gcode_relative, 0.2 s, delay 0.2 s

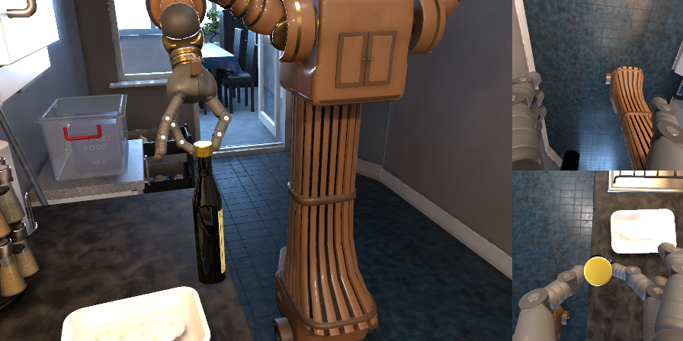R 608 -570 291, 50 6 -86, 12 -99 0, 27, tips 0 -22 144, 23 77 145, 0 22 146, -23 78 145. L 435 369 352, 0 0 -100, 0 -100 0, 126, tips 0 76 145, 23 -74 147, 0 -74 147, -23 -74 147. Camera 1318 -655 535, -89 23 -39, 26 97 -1

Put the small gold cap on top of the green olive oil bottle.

T1 G91 G1 X0.3 Y0.4 Z-0.8 A-0.1 B-0.2 C0.1 S12.1
T2 G91 G1 X0.0 Y0.1 Z0.0
